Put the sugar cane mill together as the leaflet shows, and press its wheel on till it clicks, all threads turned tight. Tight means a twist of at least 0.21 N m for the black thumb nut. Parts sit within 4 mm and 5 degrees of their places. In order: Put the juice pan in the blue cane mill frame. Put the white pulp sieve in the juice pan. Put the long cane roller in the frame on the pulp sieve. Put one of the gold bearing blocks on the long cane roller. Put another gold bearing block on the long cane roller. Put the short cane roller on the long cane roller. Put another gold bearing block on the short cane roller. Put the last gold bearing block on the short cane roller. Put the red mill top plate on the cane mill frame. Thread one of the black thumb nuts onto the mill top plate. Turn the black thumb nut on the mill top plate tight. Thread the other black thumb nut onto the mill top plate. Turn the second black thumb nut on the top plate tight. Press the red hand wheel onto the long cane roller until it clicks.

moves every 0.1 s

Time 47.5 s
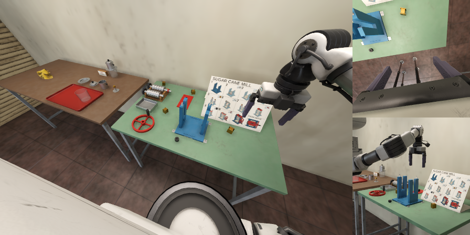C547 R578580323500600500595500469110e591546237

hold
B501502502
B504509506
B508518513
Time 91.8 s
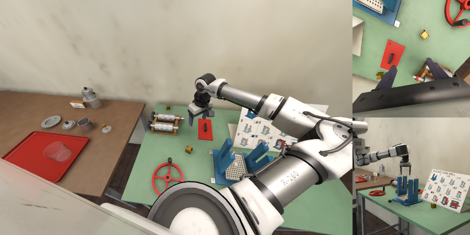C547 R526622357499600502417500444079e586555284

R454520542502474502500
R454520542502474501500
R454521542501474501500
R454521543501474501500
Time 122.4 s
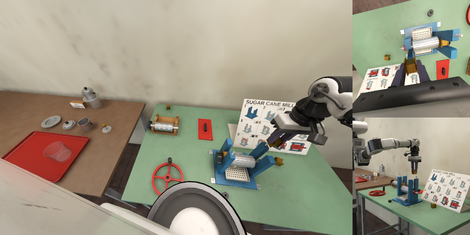C547 R596600310500600500401500510029e588547222

R504517489500505500500
R501512496
R500505499
hold
hold
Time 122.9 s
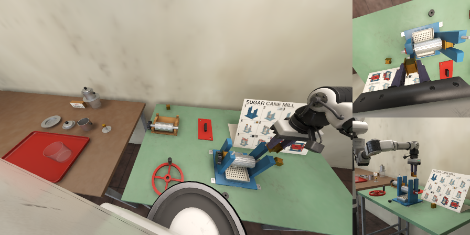C547 R597604309500600500401500512029e587549219

hold
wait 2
R500506499
R500513499499501501500
R499517499
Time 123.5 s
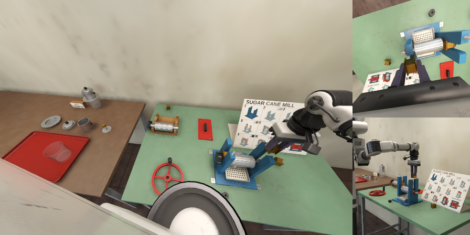C547 R597608309499600499401499513029e588550219

R499516500
R499520500
R500525500
R500534500
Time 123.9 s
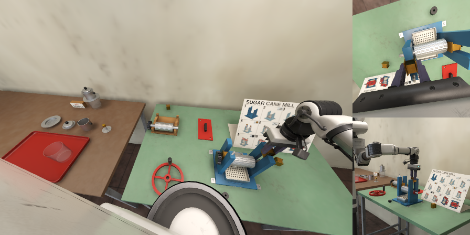C547 R597617309499600499401499513029e589554219

R501538500
R500536500
R500529500
R499522500
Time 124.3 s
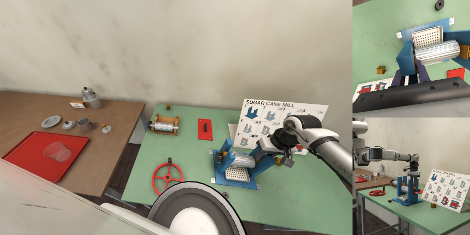C547 R597630309499600499401499513029e591560219

R500515500
R500508500
hold
hold
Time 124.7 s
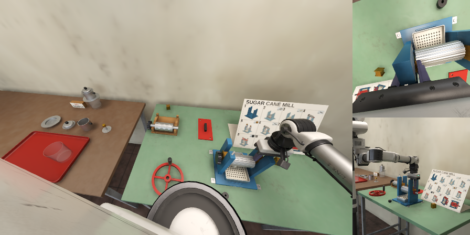C547 R597634309499600499401500513029e591562220

R500500500500499500513
hold
R500500500500500500500
hold
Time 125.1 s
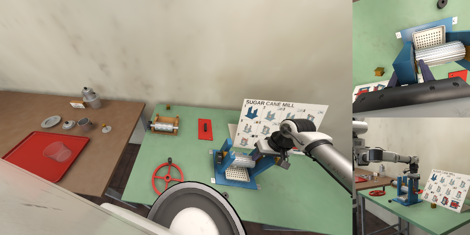C547 R597634309499600499401500513042e591562220

hold
hold
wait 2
R500488500
R500475500
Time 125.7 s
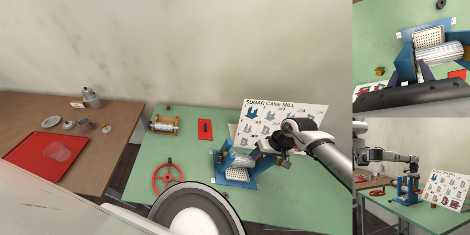C547 R597631309499600499401500513042e591562219

R500462500
R500456500
R500453500
R498453501500499500500
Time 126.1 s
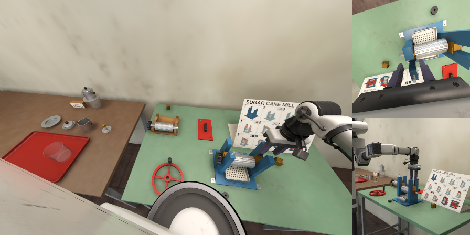C547 R597613309500600499401500513042e589553219

R491459505500496500500
R483466510500493500537
R471482517500489500500
R460497523501485500500
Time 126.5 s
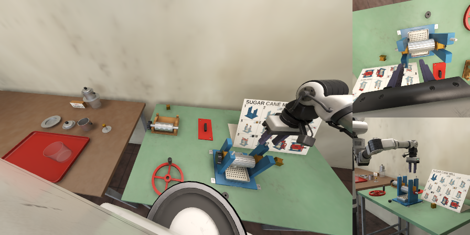C547 R588602313500600499400500501042e588547222

R451510529501482500500
R446517531501480501500
R444521532501478501500
R443521533501478501500
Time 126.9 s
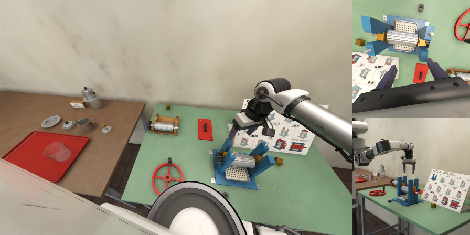C547 R566609326500600501404500472079e591548236

R443521533501478501500
R443521533502479501500
R443521532502479501500
R443520532502478500500
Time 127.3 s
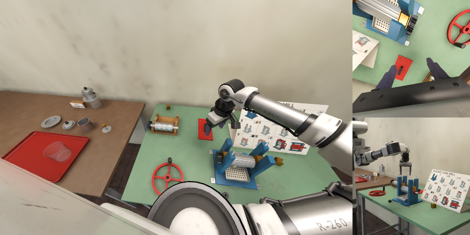C547 R543617339498600502417500445079e593552258

R443520532501478501500e491515562
R443521532501478501500
R443521532501479501500
R443520532501479501500
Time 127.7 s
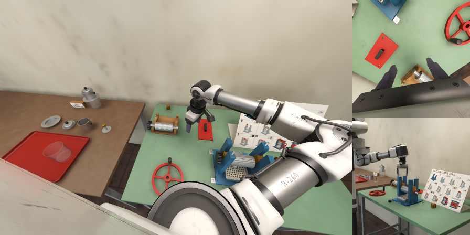C547 R523625350497600502434500425079e587557284

R443520533501479501500
R443521532501478501500
R443521532501478501500
R444520532501479502500
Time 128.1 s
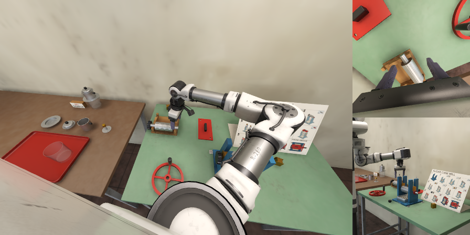C547 R497634364495600501464499407079e574563307

R448518530501480502500
R454517526501482501500
R465513520501487501500
R476508514501491501500
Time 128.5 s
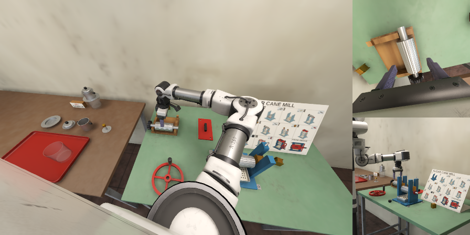C547 R481640373494600500484499401079e558569321

R489504507
hold
R500500500
R500499500500500500500
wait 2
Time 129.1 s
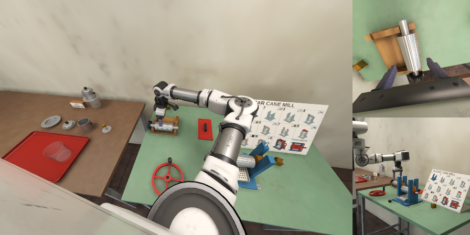C547 R478641375493600501488500401079e556570323

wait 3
R500509499
R500518499
R500524499
R500524500
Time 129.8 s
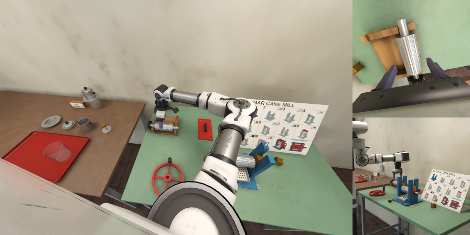C547 R478647375493600501488500401079e555573324

R500524499
R500523500
R500521500
R500518500
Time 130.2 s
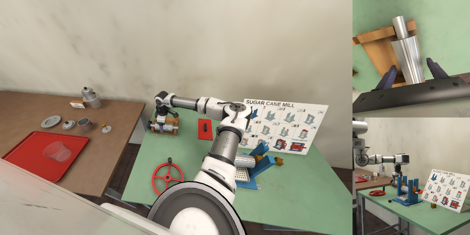C547 R478656374493600500488500401079e555578324

R500510501
hold
R500500500
R500500499500500500460
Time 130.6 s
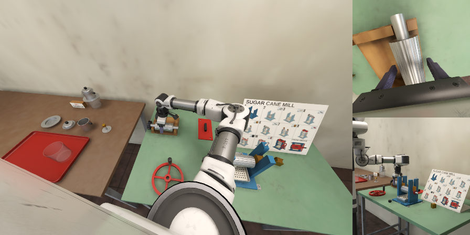C547 R478659375493600501488500401079e554579324

R501500500500500500460
R501500500500500500460
hold
R500500500500500500460
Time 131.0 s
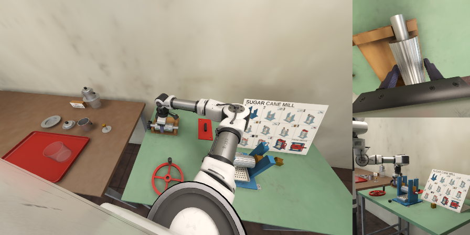C547 R478659375493600501488500401057e555579324

R500500500500500500460
R500500500500500500490
R500500500500500500490
R500500500500500500490
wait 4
R500488500
R500476500
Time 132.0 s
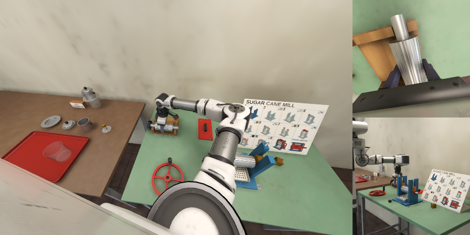C547 R478657374493600500488499401055e555579324

R500461500
R503449497
R512450492
R523457485
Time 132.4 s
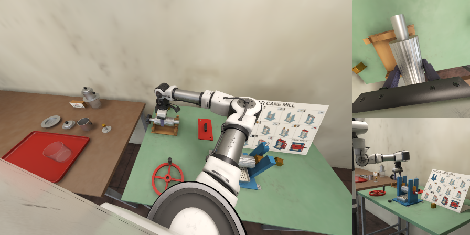C547 R480642373493600501488500401055e558570322

R537464476e536485470
R546464470e542486461
R551464467e543484454
R551465466e539480450
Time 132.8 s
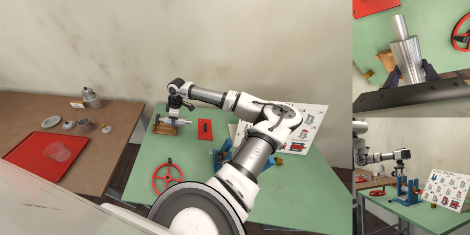C547 R499628361493600501488500401055e573565307

R551465466
R551464466
R552464467
R552465467
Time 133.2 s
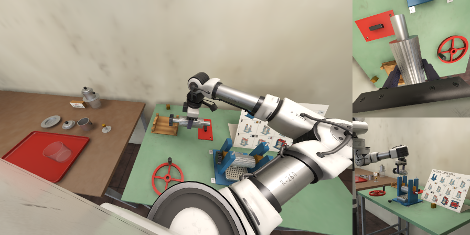C547 R520615347493600501488500401055e586558285

R552466466
R552468465
R554472464
R556477464
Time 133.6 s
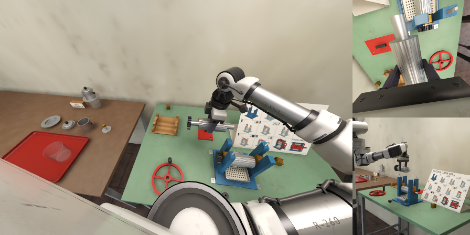C547 R538605335493600501488500401055e593556260

R557483463
R557488463
R556492463
R553495465
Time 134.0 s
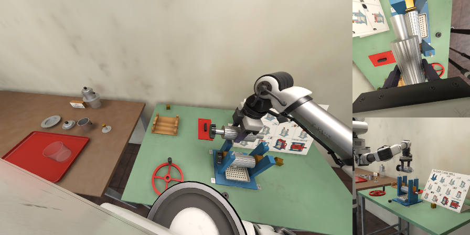C547 R563601319493600501488500401055e595560236

R544500471e494508458
R533505478e492496467
R520510487e494495479
R510513494e497499489
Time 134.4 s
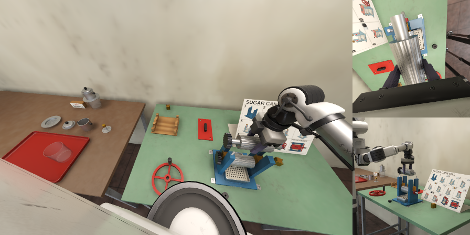C547 R575606311493600501488500401055e592561223

R503508498500500501500e499502496
R501501500e500501498
Re500499500
hold
hold
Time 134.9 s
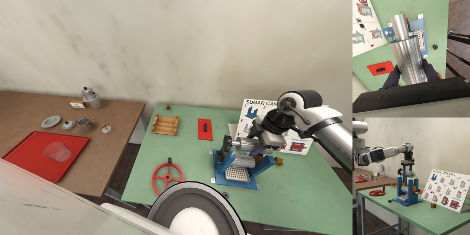C547 R576608311492600501488500401055e592562222

hold
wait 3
R500502499
R500509499
R499512499
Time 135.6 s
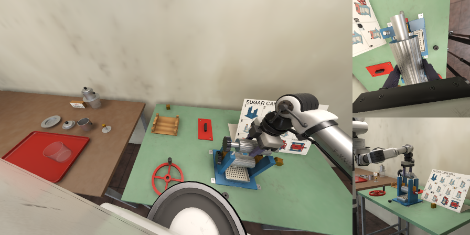C547 R576612311492600501488500401055e592563221

R499510499
R499511499
R500514499
R500520500
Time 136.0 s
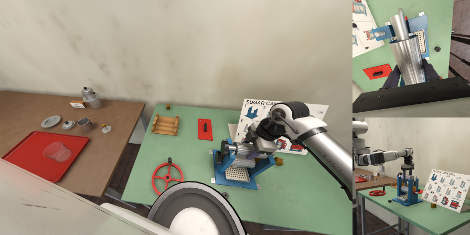C547 R576619311492600501488500401055e592567221

R500524500
R499521500
R500514499
R500509499
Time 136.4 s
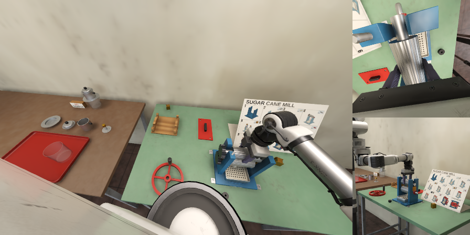C547 R576628311492600501488500401055e593572221

R500507499
R500503499
hold
hold
R500496500
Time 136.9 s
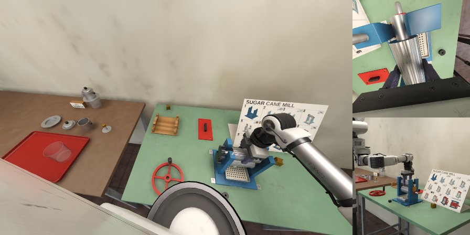C547 R576629311492600501488500401055e593573221

hold
hold
hold
hold
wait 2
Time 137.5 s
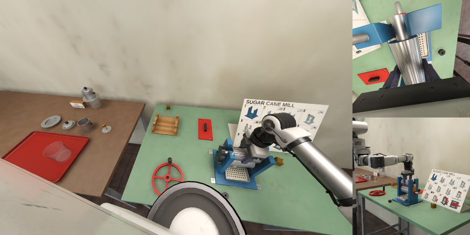C547 R576629311492600501488500401055e593573221

hold
R500495500500500500517
R500499500
hold
R499501499
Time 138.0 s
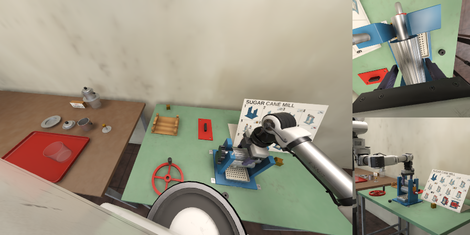C547 R576629311492600501488500401072e593573221

hold
hold
hold
hold
R500491500
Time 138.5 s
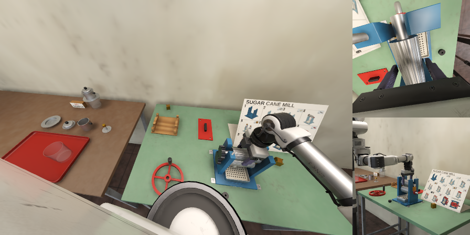C547 R576629311492600501488500401072e593573221

R500480500
R500467500
R501459500
R505458500
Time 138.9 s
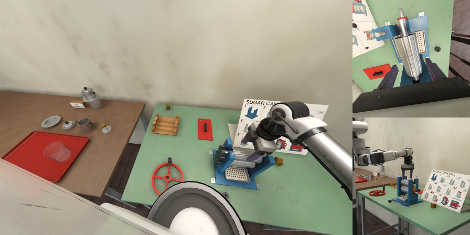C547 R576618311492600501488500401072e593567221

R511463501500501500486
R525475503500502499500
R540487505500504499500
R554497506500505499500
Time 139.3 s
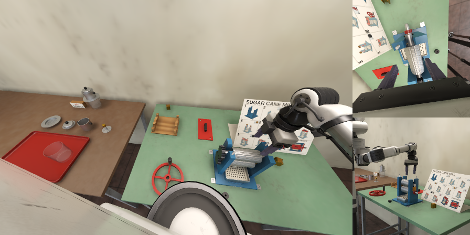C547 R588606313493600501484500401064e592562222

R563502506500506498500
R567510506499507497500
R566518506499508497500
R561531507500508497500
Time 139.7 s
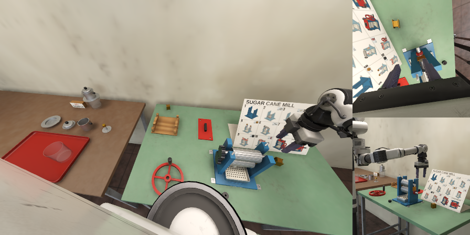C547 R614611315495600501474500403058e594564227

R556541506500508497500
R549550505499507498500
R543553504499507498500
R538553504500506497500
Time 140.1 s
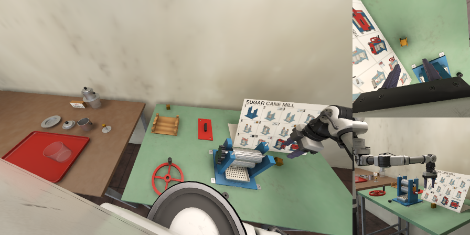C547 R633630318497600500465499406058e596572235

R533548503500505497500
R525537503500504498500
R517525502500503498500
R509513501
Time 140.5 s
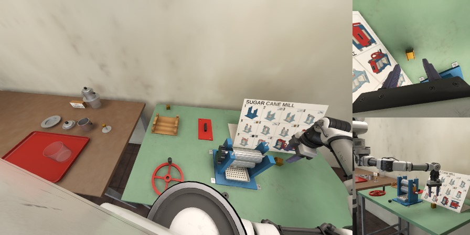C547 R642644319500600500460500408058e597580240

R503504501500501499500
hold
hold
R500500500
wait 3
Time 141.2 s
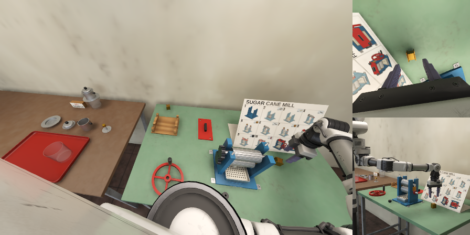C547 R643644319500600500459500409058e597580241

hold
R500512500
R501525499
R501534499500501500500
R501534500500501500500
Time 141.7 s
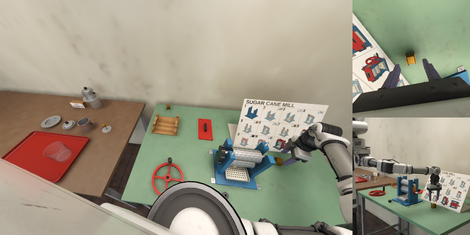C547 R643652318500600500459500409058e597584241

R500530500
R500524500
R500513500
R500505500
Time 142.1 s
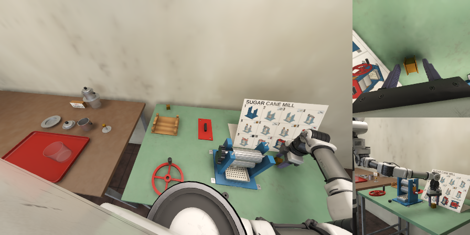C547 R643662319500600500458500409058e596589243

hold
R500500499500500500460
R500500500500500500460
R500500500500500500460
hold
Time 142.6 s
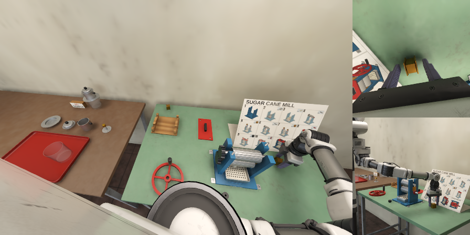C547 R643662319500600500458500409058e596589242

hold
R500500500500500500460
R500500500500500500466
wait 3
R500487500500501500500
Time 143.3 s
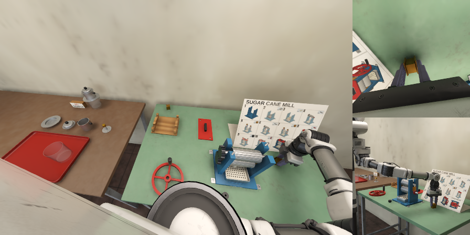C547 R643662319500600500458500409029e596589242

R498474500500502500500
R494460499500506500500
R488454498500512500500
R481446496500520500500e499476482
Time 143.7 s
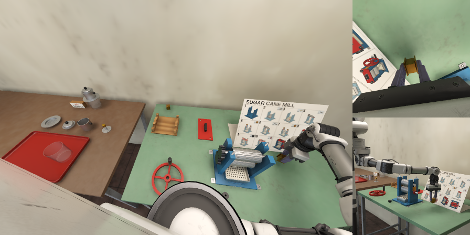C547 R641649318500600500451500413029e597582239

R475442495500526501500
R471440494500529501500
R471439494500530500500
R470440494500530500500
